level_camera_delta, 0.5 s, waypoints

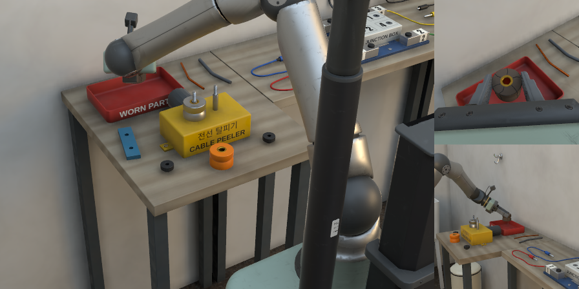R -183 819 1465, -1 55 83, 100 0 2, 48. Camera 911, 1 58 82, 100 -1 0

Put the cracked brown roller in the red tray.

R499526497500500500490
